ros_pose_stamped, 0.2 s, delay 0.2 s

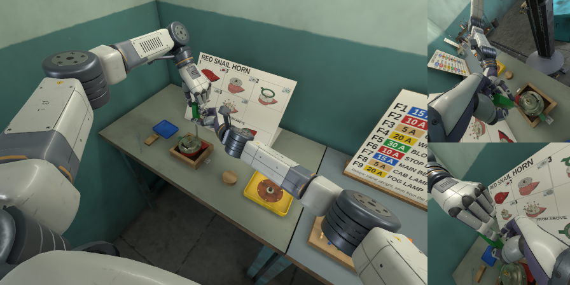R 605 315 164, -3 95 -31, 100 3 0, 10, tips 15 30 124, 15 66 125, 6 44 69, -9 40 61, -21 39 55. L 606 317 206, 0 0 -100, 41 91 0, 24, tips 15 -20 124, 15 -74 125, 7 -44 74, -10 -41 66, -21 -40 58. Base. Head 24 48. Camera 122 31 644, 61 27 -74, 41 -91 0
right_pose: {position: {x: 0.6052, y: 0.3154, z: 0.1638}, orientation: {x: -0.564, y: -0.580, z: -0.409, w: 0.423}}
right_gripper: {position: 0.0102}
right_thumb: {thumb_x: 0.0152, thumb_y: 0.0296, thumb_z: 0.1241}
right_index: {index_x: 0.0153, index_y: 0.0656, index_z: 0.1250}
right_middle: {middle_x: 0.0063, middle_y: 0.0440, middle_z: 0.0686}
right_ring: {ring_x: -0.0095, ring_y: 0.0400, ring_z: 0.0611}
right_little: {little_x: -0.0207, little_y: 0.0393, little_z: 0.0550}
left_pose: {position: {x: 0.6064, y: 0.3174, z: 0.2063}, orientation: {x: -0.209, y: -0.978, z: -0.001, w: 0.002}}
left_gripper: {position: 0.0242}
left_thumb: {thumb_x: 0.0150, thumb_y: -0.0196, thumb_z: 0.1244}
left_index: {index_x: 0.0150, index_y: -0.0739, index_z: 0.1254}
left_middle: {middle_x: 0.0065, middle_y: -0.0436, middle_z: 0.0739}
left_ring: {ring_x: -0.0099, ring_y: -0.0407, ring_z: 0.0656}
left_little: {little_x: -0.0214, little_y: -0.0398, little_z: 0.0583}
base: {forward: 0.0000, left: 0.0000, turn_left: 0.000}
head: {pan: 0.420, tilt: 0.838}

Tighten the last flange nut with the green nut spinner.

right_pose: {position: {x: 0.6048, y: 0.3168, z: 0.1639}, orientation: {x: -0.563, y: -0.581, z: -0.409, w: 0.422}}
right_gripper: {position: 0.0000}
right_thumb: {thumb_x: 0.0160, thumb_y: 0.0407, thumb_z: 0.1205}
right_index: {index_x: 0.0172, index_y: 0.0546, index_z: 0.1214}
right_middle: {middle_x: 0.0064, middle_y: 0.0441, middle_z: 0.0638}
right_ring: {ring_x: -0.0094, ring_y: 0.0409, ring_z: 0.0574}
right_little: {little_x: -0.0211, little_y: 0.0404, little_z: 0.0518}
left_pose: {position: {x: 0.6060, y: 0.3195, z: 0.2055}, orientation: {x: 0.173, y: -0.985, z: -0.003, w: -0.002}}
left_gripper: {position: 0.0237}
left_thumb: {thumb_x: 0.0152, thumb_y: -0.0194, thumb_z: 0.1245}
left_index: {index_x: 0.0150, index_y: -0.0743, index_z: 0.1253}
left_middle: {middle_x: 0.0058, middle_y: -0.0432, middle_z: 0.0734}
left_ring: {ring_x: -0.0099, ring_y: -0.0408, ring_z: 0.0660}
left_little: {little_x: -0.0214, little_y: -0.0388, little_z: 0.0593}
base: {forward: 0.0001, left: 0.0000, turn_left: 0.000}
head: {pan: 0.418, tilt: 0.837}
